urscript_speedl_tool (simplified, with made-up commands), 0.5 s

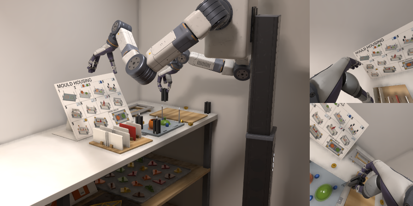R 55 482 2190, 0 100 0, -81 0 59, 22, tips 15 28 124, 23 65 125, 6 65 125, -10 43 55, -22 42 51. L -241 325 1898, 0 100 0, 93 0 -36, 96, tips 15 12 123, 21 -106 124, 4 -106 125, -13 -107 122, -28 -104 102. Base. Camera 666, 0 25 97, 100 0 0

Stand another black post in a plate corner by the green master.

right: speedl(in_tool([0.022, 0.012, 0.012, 0.01, -0.01, -0.01]), a=5)
right: rq_move(236)
right: set_thumb([0.000, 0.000, 0.000])
right: set_index([0.000, 0.000, 0.000])
right: set_middle([0.000, 0.000, 0.000])
right: set_ring([0.000, 0.000, 0.000])
right: set_little([0.000, 0.000, 0.000])
left: speedl(in_tool([0.000, 0.000, 0.000, 0.00, 0.00, 0.00]), a=5)
left: rq_move(0)
left: set_thumb([0.000, 0.000, 0.000])
left: set_index([0.000, 0.000, 0.000])
left: set_middle([0.000, 0.000, 0.000])
left: set_ring([0.000, 0.000, 0.000])
left: set_little([0.000, 0.000, 0.000])
set_base([0.000, 0.000, 0.000])
